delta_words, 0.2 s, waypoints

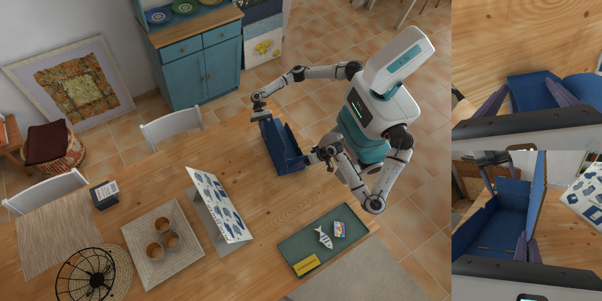R 229 1364 879, 24 44 -86, -96 0 -26, 3. L 406 1349 684, -41 91 11, -85 -34 -40, 105. Base. Camera 1429, -1 86 50, 100 1 0

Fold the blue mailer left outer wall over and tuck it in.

R right 1 down 8 near 1 tipaway 1 tipleft 1 close 3 L left 5 up 4 away 14 tipnear 10 cw 11 tipright 1 open 3 B500500500
